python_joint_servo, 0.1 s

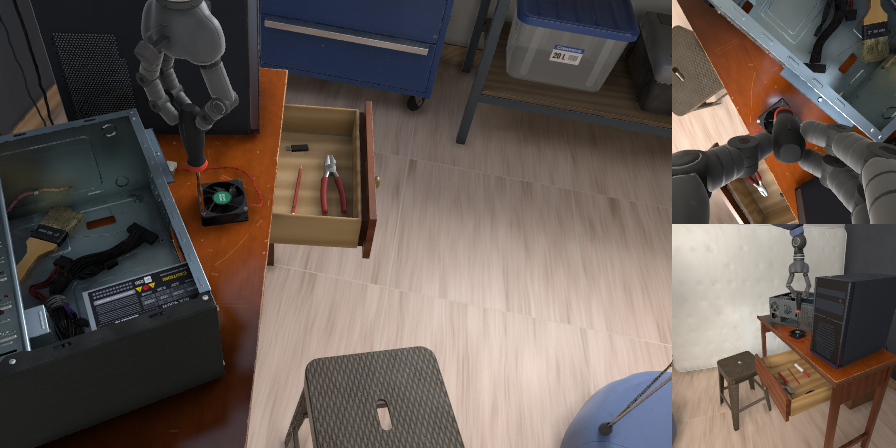R joints 115 60 -124 63 -84 14 152, 781 -799 920, 0 -3 -100, 46 -89 2, 22, tips 0 -20 174, 15 25 177, -15 25 177. Torso joints 599. Camera 1034 -144 1470, -42 -51 -75, -82 56 8
arm.servo_j([2.001, 1.055, -2.170, 1.096, -1.469, 0.250, 2.655])
arm.gripper.move(0.022)
arm.move_thumb(0.000, -0.020, 0.174)
arm.move_index(0.015, 0.025, 0.177)
arm.move_middle(-0.015, 0.025, 0.177)
torso.move(0.599)

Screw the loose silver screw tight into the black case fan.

arm.servo_j([2.041, 1.061, -2.224, 1.130, -1.438, 0.263, 2.339])
arm.gripper.move(0.007)
arm.move_thumb(0.000, 0.008, 0.160)
arm.move_index(0.015, 0.000, 0.168)
arm.move_middle(-0.015, -0.001, 0.167)
